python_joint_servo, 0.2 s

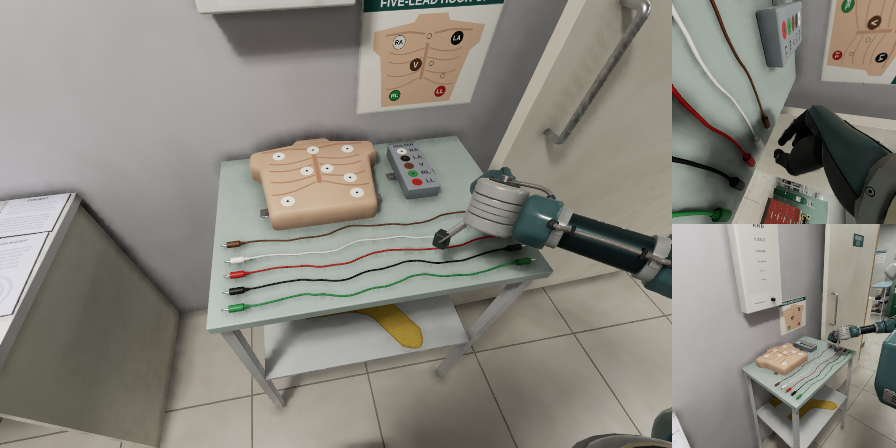R joints 50 75 -67 118 16 -82 34, 500 -429 55, 1 -74 -68, 100 1 1, 0, tips 15 36 123, 16 57 124, 6 44 74, -10 40 66, -21 39 59. Torso joints 613. Base. Head -10 50. Camera 128 -18 530, 63 -11 -77, -17 -99 0
arm.servo_j([0.879, 1.314, -1.162, 2.061, 0.278, -1.428, 0.600])
arm.gripper.move(0.000)
arm.move_thumb(0.015, 0.036, 0.123)
arm.move_index(0.016, 0.057, 0.124)
arm.move_middle(0.006, 0.044, 0.074)
arm.move_ring(-0.010, 0.040, 0.066)
arm.move_little(-0.021, 0.039, 0.059)
torso.move(0.613)
base.move(0.000, 0.000, 0.000)
head.move(-0.173, 0.872)

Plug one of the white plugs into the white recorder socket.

arm.servo_j([0.873, 1.311, -1.165, 2.057, 0.271, -1.425, 0.606])
arm.gripper.move(0.008)
arm.move_thumb(0.015, 0.030, 0.125)
arm.move_index(0.015, 0.063, 0.126)
arm.move_middle(0.006, 0.043, 0.075)
arm.move_little(-0.021, 0.039, 0.060)
